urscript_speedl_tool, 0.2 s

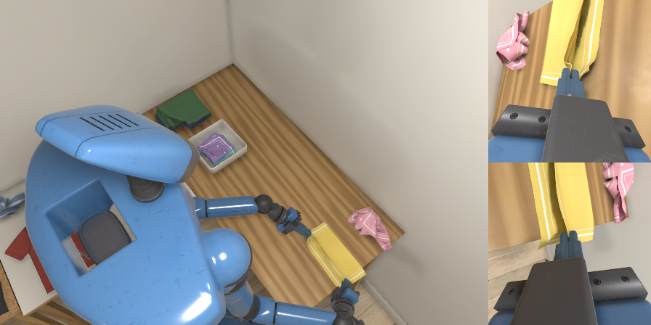R 303 1542 410, 26 62 74, 60 -70 38, 2. L 175 1542 612, 76 57 -31, -65 64 -41, 2. Base. Camera 2378, -4 85 52, 100 5 0

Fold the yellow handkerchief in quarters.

speedl(in_tool([-0.002, -0.007, -0.001, 0.00, 0.00, 0.00]), a=5) # right
rq_move(255) # right
speedl(in_tool([-0.008, 0.004, -0.007, 0.01, 0.17, 0.02]), a=5) # left
rq_move(242) # left
set_base([0.000, 0.000, 0.00])
